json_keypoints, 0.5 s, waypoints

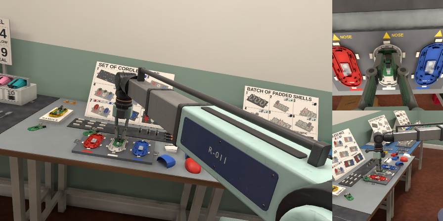R 439 -643 843, 0 0 -100, -100 -1 0, 15. Camera 290 207 1275, -2 -94 -33, -99 -3 16
{"arm": {"points": [439.1, -642.9, 963.2, 456.8, -642.4, 843.2, 421.9, -642.8, 843.1]}}

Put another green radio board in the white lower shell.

{"arm": {"points": [439.1, -643.0, 961.8, 464.3, -642.5, 841.8, 414.4, -643.0, 841.7]}}
